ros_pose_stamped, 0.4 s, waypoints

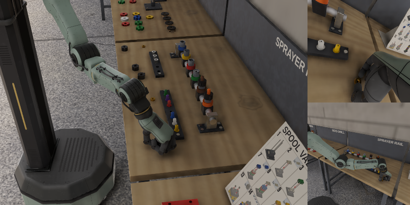R 534 -557 802, -16 7 -98, 89 -42 -17, 8, tips 22 37 129, 23 76 131, 8 52 89, -13 49 80. Base. Camera 502 -1509 1685, 2 82 -58, 100 -3 -1
pose: {position: {x: 0.5336, y: -0.5574, z: 0.8018}, orientation: {x: -0.840, y: -0.535, z: 0.046, w: 0.074}}
gripper: {position: 0.0084}
thumb: {thumb_x: 0.0219, thumb_y: 0.0366, thumb_z: 0.1289}
index: {index_x: 0.0235, index_y: 0.0760, index_z: 0.1306}
middle: {middle_x: 0.0082, middle_y: 0.0522, middle_z: 0.0893}
ring: {ring_x: -0.0133, ring_y: 0.0485, ring_z: 0.0798}
base: {forward: 0.0000, left: 0.0000, turn_left: 0.000}

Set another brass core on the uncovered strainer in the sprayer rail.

pose: {position: {x: 0.5336, y: -0.5574, z: 0.7974}, orientation: {x: -0.840, y: -0.535, z: 0.046, w: 0.075}}
gripper: {position: 0.0048}
thumb: {thumb_x: 0.0219, thumb_y: 0.0356, thumb_z: 0.1289}
index: {index_x: 0.0238, index_y: 0.0698, index_z: 0.1311}
middle: {middle_x: 0.0082, middle_y: 0.0526, middle_z: 0.0889}
ring: {ring_x: -0.0133, ring_y: 0.0485, ring_z: 0.0799}
base: {forward: 0.0007, left: 0.0000, turn_left: 0.000}
